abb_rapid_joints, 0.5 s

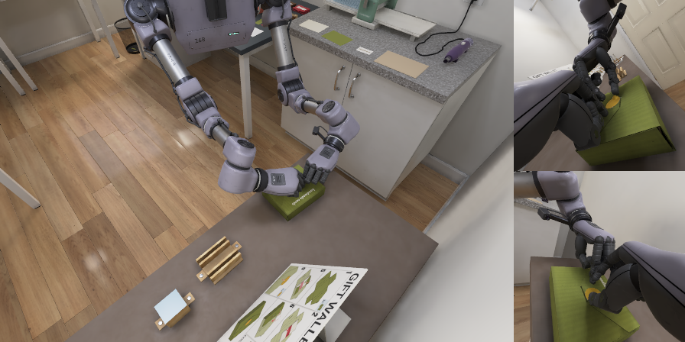R joints 47 -15 61 47 -88 -50, 616 59 64, -14 43 -89, 33 87 37, 11, tips 15 29 124, 22 66 126, 5 44 74, -11 40 66, -27 38 60. L joints 25 3 92 58 -73 -52, 619 105 47, 29 -45 -84, -45 71 -53, 0, tips 21 -44 80, 21 -51 126, 5 -44 75, -11 -40 66, -27 -37 60. Torso joints 443. Base. Camera 1057 -207 765, -59 20 -78, 35 94 -2
T_ROB_R: MoveAbsJ [46.6,-15.0,60.7,47.2,-87.9,-50.1], vmax, fine, tool0;
T_ROB_R: g_MoveTo 10.7;
T_ROB_R: Set_thumb [15.1,28.9,123.8];
T_ROB_R: Set_index [22.1,65.6,125.6];
T_ROB_R: Set_middle [5.0,43.6,74.2];
T_ROB_R: Set_ring [-11.3,40.1,66.1];
T_ROB_R: Set_little [-27.1,37.9,60.0];
T_ROB_L: MoveAbsJ [25.4,2.6,91.8,57.9,-73.2,-51.7], vmax, fine, tool0;
T_ROB_L: g_MoveTo 0.0;
T_ROB_L: Set_thumb [20.8,-44.0,80.2];
T_ROB_L: Set_index [20.7,-51.1,125.8];
T_ROB_L: Set_middle [5.0,-43.7,74.6];
T_ROB_L: Set_ring [-11.3,-39.9,66.1];
T_ROB_L: Set_little [-26.9,-37.1,60.1];
Set_torso [442.8];
Set_base [0.0,0.0,0.0];

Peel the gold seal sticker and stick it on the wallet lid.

T_ROB_R: MoveAbsJ [46.1,-15.2,61.5,47.3,-88.0,-49.9], vmax, fine, tool0;
T_ROB_R: g_MoveTo 5.5;
T_ROB_R: Set_thumb [16.6,33.7,123.5];
T_ROB_R: Set_index [22.0,65.8,125.6];
T_ROB_R: Set_middle [5.0,43.6,75.0];
T_ROB_R: Set_ring [-11.3,40.1,65.4];
T_ROB_L: MoveAbsJ [25.2,2.5,91.8,57.8,-73.2,-51.8], vmax, fine, tool0;
T_ROB_L: Set_thumb [21.4,-43.9,80.8];
T_ROB_L: Set_index [20.7,-54.5,126.3];
T_ROB_L: Set_middle [5.0,-43.4,74.8];
T_ROB_L: Set_ring [-11.0,-39.9,66.5];
T_ROB_L: Set_little [-26.8,-37.1,60.3];
Set_base [0.0,0.1,0.0];
